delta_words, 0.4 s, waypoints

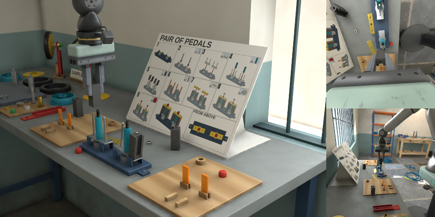R -182 274 1032, 0 100 0, -75 0 -66, 24. Camera 1196, 0 30 95, 100 1 0

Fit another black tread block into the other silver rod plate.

R left 8 down 7 near 6 tipaway 0 close 24
